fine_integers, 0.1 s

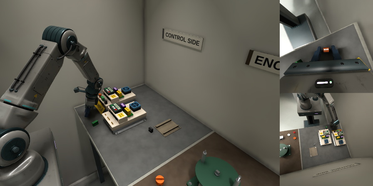R 366 372 17, -36 11 -93, 28 96 0, 35. Camera 246 -512 670, 42 74 -53, 86 -50 -2
36628,37157,1714,-3924,-27331,-779,3507

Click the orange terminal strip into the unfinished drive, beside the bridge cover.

36704,37108,1693,-3926,-27332,-777,7
